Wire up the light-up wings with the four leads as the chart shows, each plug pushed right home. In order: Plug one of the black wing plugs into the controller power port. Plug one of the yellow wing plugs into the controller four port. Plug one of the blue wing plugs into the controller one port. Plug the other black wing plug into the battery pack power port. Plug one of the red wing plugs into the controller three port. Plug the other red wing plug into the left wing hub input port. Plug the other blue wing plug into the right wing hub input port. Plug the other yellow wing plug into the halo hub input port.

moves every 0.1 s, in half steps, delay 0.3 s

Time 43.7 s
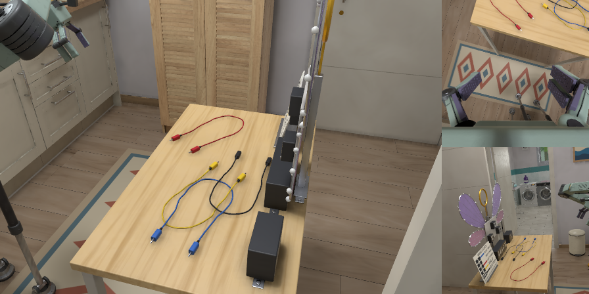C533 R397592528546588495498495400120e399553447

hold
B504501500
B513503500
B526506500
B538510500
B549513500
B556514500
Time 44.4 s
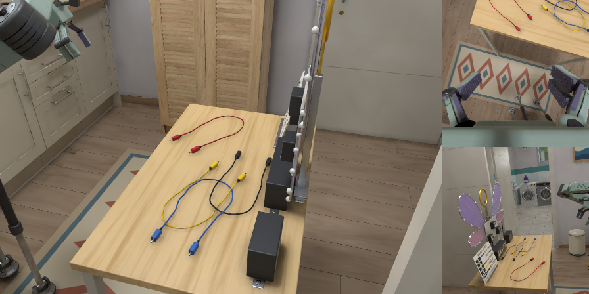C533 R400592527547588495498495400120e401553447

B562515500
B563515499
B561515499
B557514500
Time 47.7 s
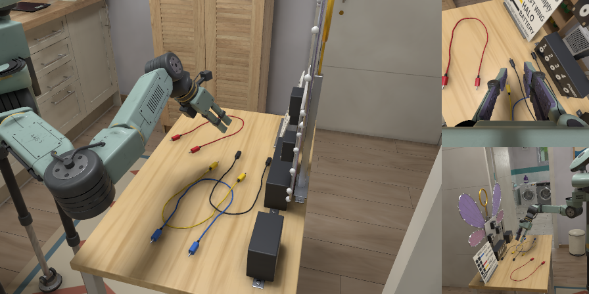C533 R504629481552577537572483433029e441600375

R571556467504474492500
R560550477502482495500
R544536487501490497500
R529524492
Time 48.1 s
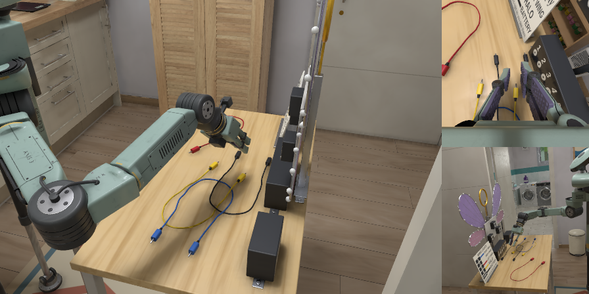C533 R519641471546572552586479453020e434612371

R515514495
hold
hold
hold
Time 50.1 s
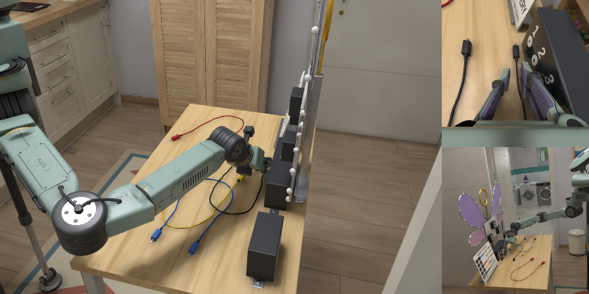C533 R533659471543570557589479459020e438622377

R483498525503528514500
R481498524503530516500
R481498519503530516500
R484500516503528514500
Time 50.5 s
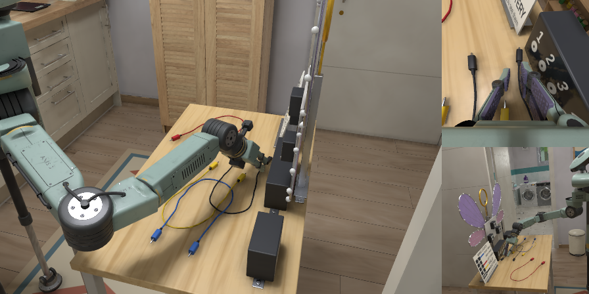C533 R530659477547572551582486444020e440621379

R487498511501526515506
R492494507500520513500
R498490507501514508500
R503488503501508504500
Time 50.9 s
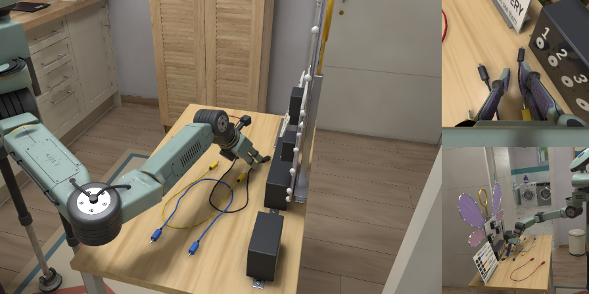C533 R527658480549577542569496428020e443621381

R505488502501504502500
hold
R503498501
hold
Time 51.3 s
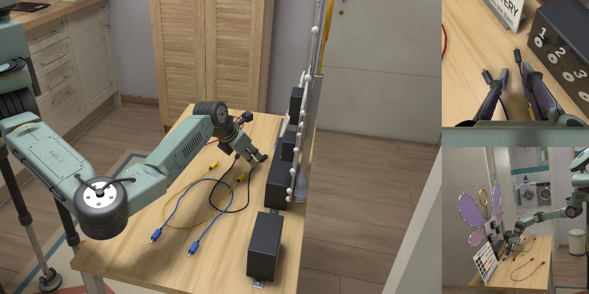C533 R526657481548579538562500422026e446619384

hold
R505496502500496500500
R510494503500490500500
R512494504500486500500
R512494504500484500500
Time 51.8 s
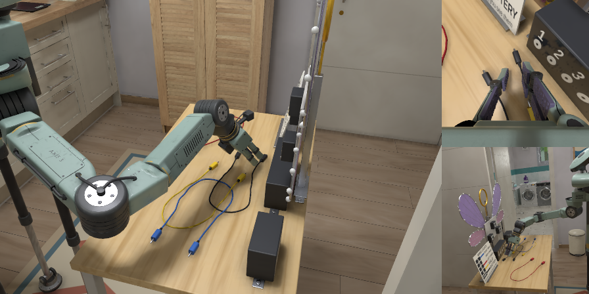C533 R527656482548579538562500422026e447618384

R511496502500482500500
R511496502500482500500
R512496504500484500500
R512496504500486500500
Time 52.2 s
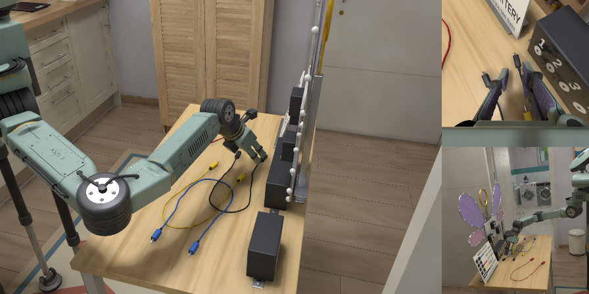C533 R529655482544579542569500428026e448617385

R512498504500486500500
R511500502500486500500
R511500502500488500500
R510500503500490500500
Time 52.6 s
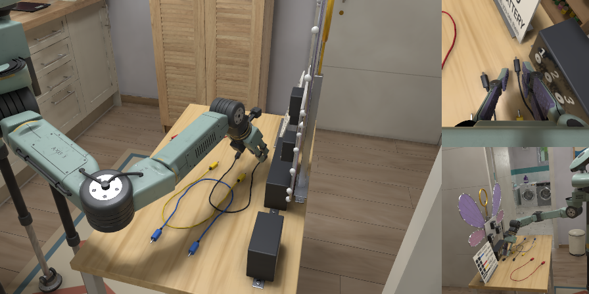C533 R532654483539579547577500436026e449616386

R507500502500494500500
hold
hold
hold
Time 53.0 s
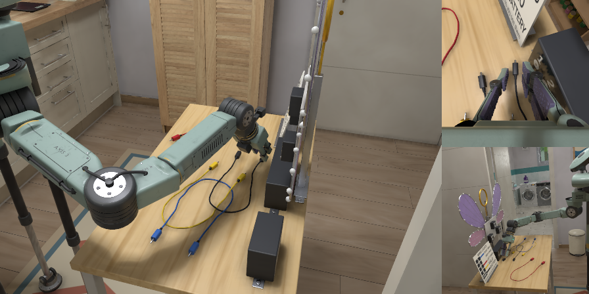C533 R534654484535579550582500443026e451616388

R501502502
R501506504
R502510506
R502510506
R501510504
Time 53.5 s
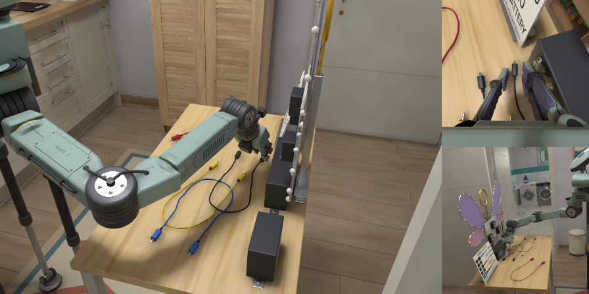C533 R534654484534579551583500444026e451616389

R503510503
R503510503
R501510502
R501510502
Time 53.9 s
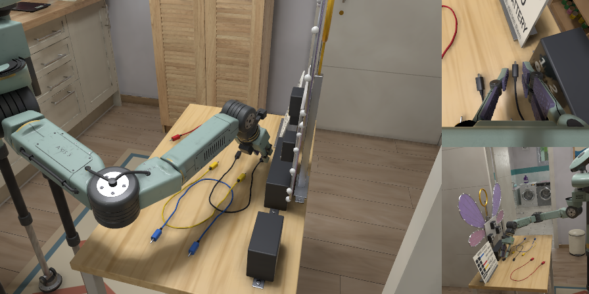C533 R535656485534579551583500444026e451617390

R500512500
R500512500
R500512500
R500500500
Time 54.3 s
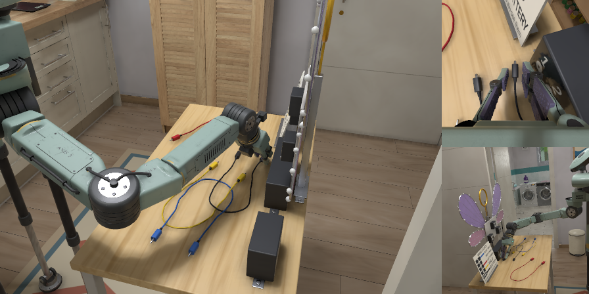C533 R535658485534579551583500444026e451618390

hold
hold
hold
hold
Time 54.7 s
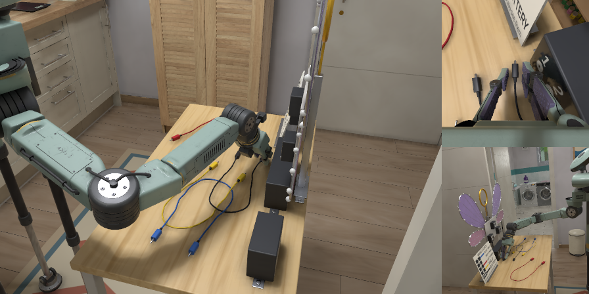C533 R535659485534579551583500444026e451619390

hold
R498502501
R499504503503498501474
hold
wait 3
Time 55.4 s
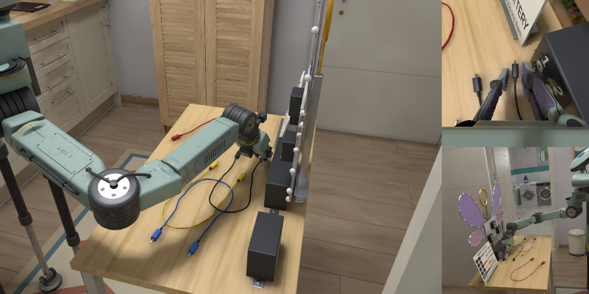C533 R535659485534579551583500445025e451619390

hold
hold
hold
R494488502
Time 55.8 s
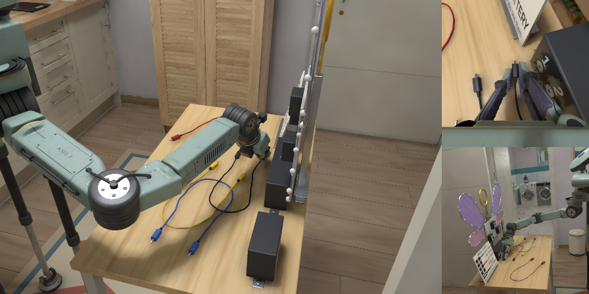C533 R535659486534579552583501445012e451619390

R488468502500502500500
R480440498500514500500
R468426494500528500500
R454428482498538501500
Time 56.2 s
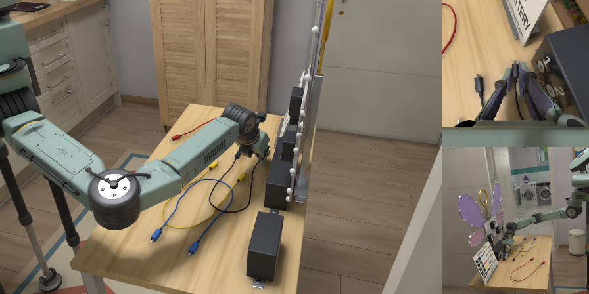C533 R534657486533579552583501445012e451619390

R441440472498544501500
R436460461500546500500
R432478456501548502500
R433490454501548502500e473498471
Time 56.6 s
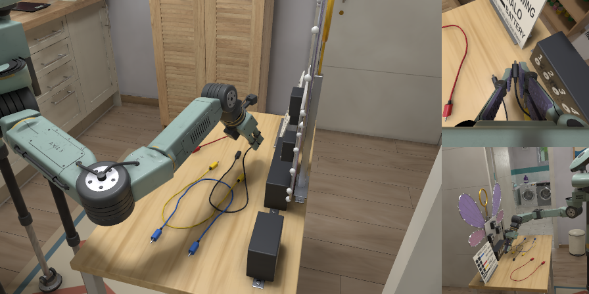C533 R526643483544579543569500428012e449611385

R435496453499546503500e481498481
R441504446499546503500
R449508437498548501500
R474516431498548501500
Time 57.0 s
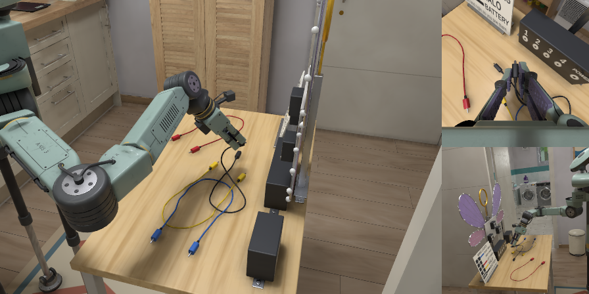C533 R512638474556579526541501409012e443607377

R501524425499548503500
R532532427499546503500
R552536431498546501500
R557536446498540501500
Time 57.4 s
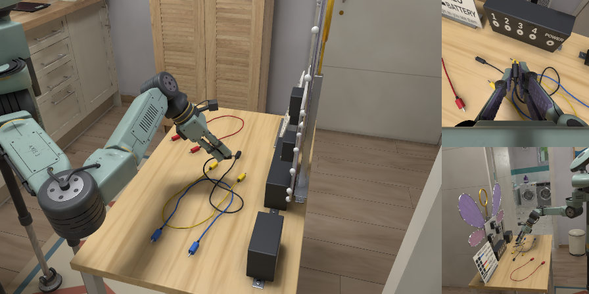C533 R504639463561579508512501401012e438607373

R558534459500532500500
R546526473500518500500
R531516485
R517508494
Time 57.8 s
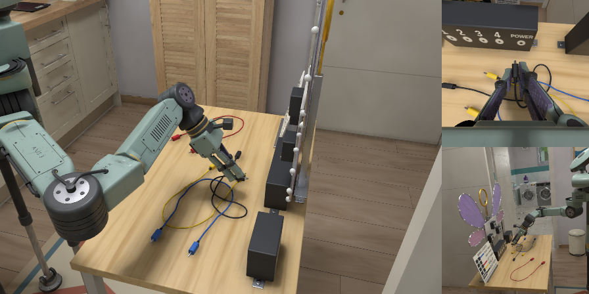C533 R512646449560579488480501402012e439609374

hold
hold
hold
hold
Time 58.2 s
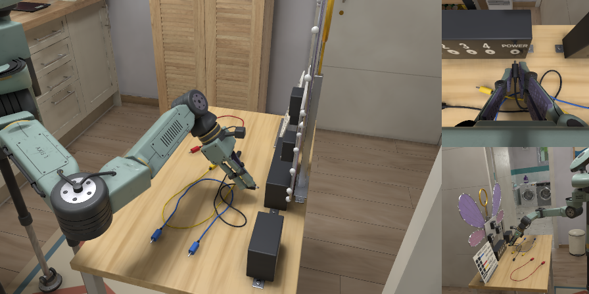C533 R520650445558580484472501404012e441611376

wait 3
R504500499
R508500497
R510500499
R510498499499502498500
R509498497
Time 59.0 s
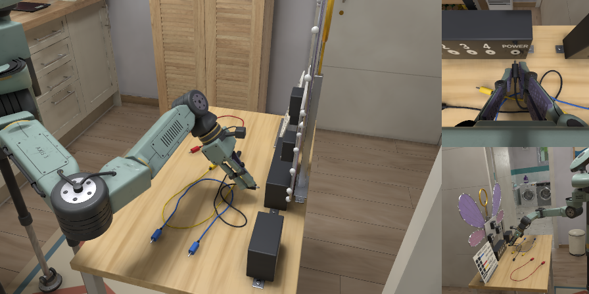C533 R520650445558579484473501404012e441611376

R509500497
R509500497
R509500497
R509500497
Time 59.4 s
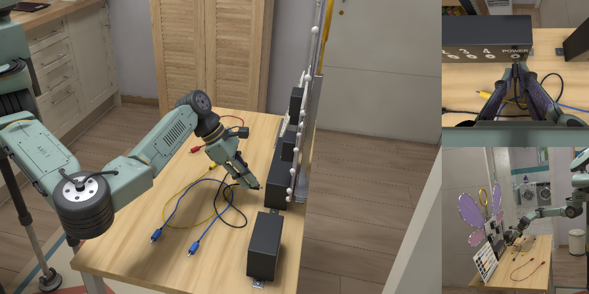C533 R522650444559579483472501404012e442610377

R509500497
R509500497499500498500
R511500496498500494500
R511500496497500492500
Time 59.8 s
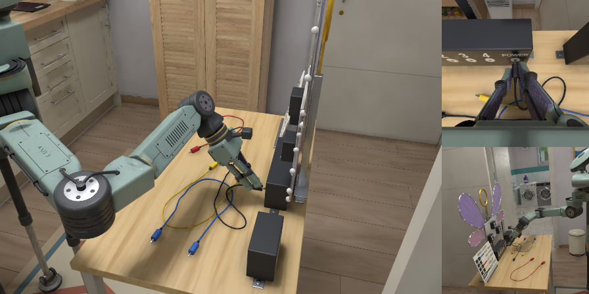C533 R524650444559579483472501404012e442610377

R513500495497500492500
R515500495497500492500
R519500493
hold
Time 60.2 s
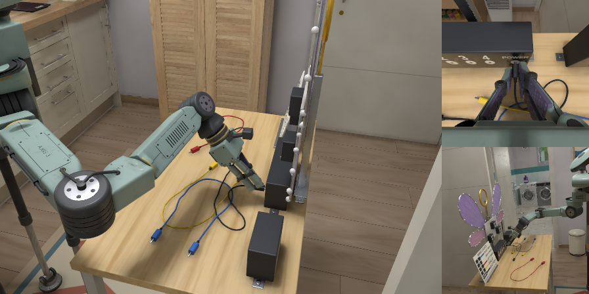C533 R525650444561578482472500404012e442610377

hold
hold
R503500497
R497500499
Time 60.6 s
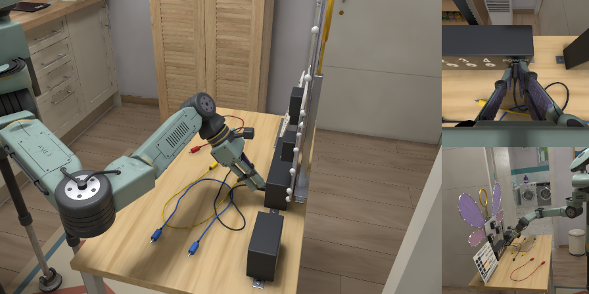C533 R527650444562577482472500404012e442610377

hold
hold
hold
hold
